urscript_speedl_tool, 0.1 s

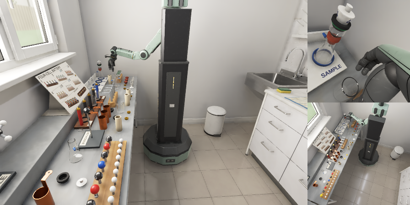R -495 489 1910, 0 100 -1, -46 1 89, 76, tips 20 9 149, 31 103 150, 9 103 150, -13 48 80. Base. Camera 627, 0 44 90, 100 -1 0

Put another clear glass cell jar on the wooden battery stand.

speedl(in_tool([-0.022, 0.038, 0.048, 0.04, 0.01, 0.17]), a=5)
rq_move(87)
set_thumb([0.000, 0.000, 0.000])
set_index([0.000, 0.000, 0.000])
set_middle([0.000, 0.000, 0.000])
set_ring([0.000, 0.000, 0.000])
set_base([0.000, 0.000, 0.00])
